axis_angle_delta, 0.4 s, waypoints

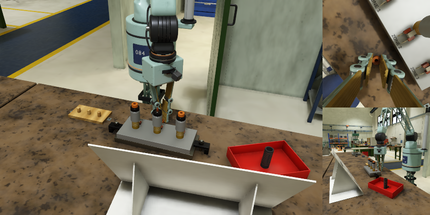R 670 286 25, 0 0 -100, 76 -65 0, 19. Camera 1493 550 624, -80 -26 -54, -32 95 1

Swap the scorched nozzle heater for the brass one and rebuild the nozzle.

position: 2.7 0.5 11.6; gripper: 0.1
